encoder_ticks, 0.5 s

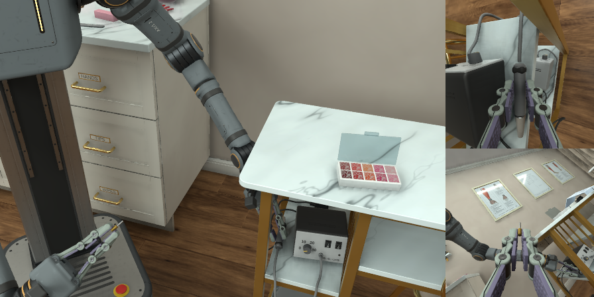R joints 21 -9 31 108 -104 101, 430 69 293, -5 86 51, 67 41 -62, 5. L joints -25 39 75 35 -20 133, 352 515 33, 52 17 -84, -55 -69 -48, 18. Torso joints 601. Camera 1045 -8 881, -74 38 -56, 45 89 1
2289,1949,2405,3278,869,3200,5,1758,2489,2897,2447,1819,3565,18,601

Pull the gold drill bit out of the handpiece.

2291,1949,2401,3278,869,3199,0,1806,2480,2838,2572,1802,3368,28,601
